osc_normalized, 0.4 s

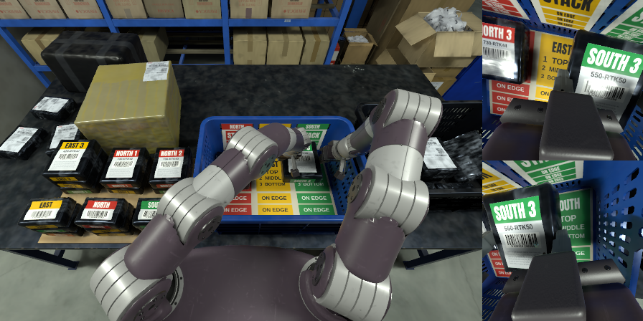R 527 -324 158, 36 16 -92, 7 -99 -14, 0. L 538 -159 160, 37 7 -93, 1 -100 -7, 0. Base. Head 0 55. Camera 16 -3 891, 57 0 -82, 0 -100 0

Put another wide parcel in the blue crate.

[0.094, -0.082, -0.419, 0.005, -0.003, 0.034, 1.00, 0.086, -0.088, -0.417, 0.005, 0.003, 0.036, 1.00, 0.000, 0.000, 0.000, 0.000, 0.000]
